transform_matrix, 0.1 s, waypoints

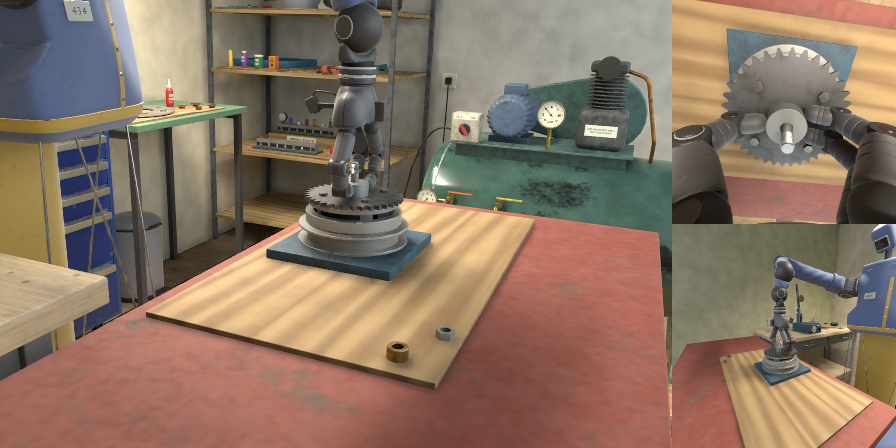R 794 -235 111, 0 0 -100, 10 99 0, 43, tips 0 -32 159, 15 33 160, -15 33 160. Camera 1045 -1259 374, -25 92 -29, 96 27 3
matrix: -0.995 0.100 0.001 0.794 0.100 0.995 -0.002 -0.235 -0.001 -0.002 -1.000 0.111; gripper: 0.043; thumb: 0.000 -0.032 0.159; index: 0.015 0.033 0.160; middle: -0.015 0.033 0.160

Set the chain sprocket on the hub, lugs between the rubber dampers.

matrix: -0.995 0.102 0.000 0.793 0.102 0.995 -0.002 -0.235 -0.001 -0.002 -1.000 0.111; gripper: 0.051; thumb: 0.000 -0.036 0.160; index: 0.015 0.036 0.163; middle: -0.015 0.036 0.163
